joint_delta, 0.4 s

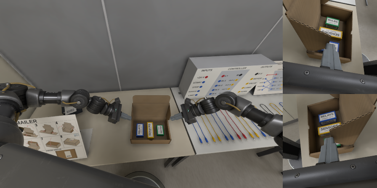R joints 63 36 -80 89 -53 19 37, 491 -90 955, -17 75 -64, 97 22 0, 0. L joints 63 58 -97 118 -23 -2 56, 432 168 955, 18 -74 -64, -97 -22 -1, 0. Torso joints 849. Base. Camera 126 18 1543, 65 16 -74, 23 -97 0

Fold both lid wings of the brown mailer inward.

R509512497469488533469500 L497529506490495535482501 B500500500
